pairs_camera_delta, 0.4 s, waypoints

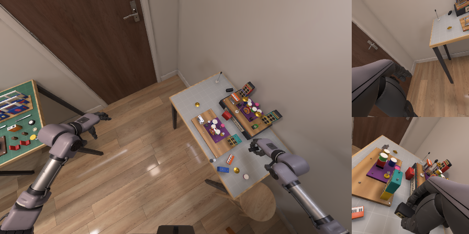R 450 183 766, 0 38 93, -22 -90 37, 17, tips 15 29 125, 22 61 125, 5 61 125, -12 42 56, -28 39 51. L -392 55 705, 0 36 93, -38 86 -34, 96, tips 15 12 123, 26 -105 124, 5 -106 125, -16 -106 122, -40 -102 103. Base. Head 0 69. Camera 1707, 0 -36 -93

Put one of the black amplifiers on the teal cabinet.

R: position x=-36 y=-35 z=-13 rotation rx=+0.8 ry=+12.1 rz=+29.4 grip=-15 thumb thumb_x=+1 thumb_y=+13 thumb_z=-3 index index_x=-1 index_y=-7 index_z=-2 middle middle_x=+0 middle_y=-6 middle_z=-2 ring ring_x=+0 ring_y=-1 ring_z=+0 little little_x=+0 little_y=+0 little_z=+0 | L: position x=+0 y=+0 z=+0 thumb thumb_x=+0 thumb_y=+0 thumb_z=+0 index index_x=+0 index_y=+0 index_z=+0 middle middle_x=+0 middle_y=+0 middle_z=+0 | base forward=+0 left=+0 turn_left=+0.0
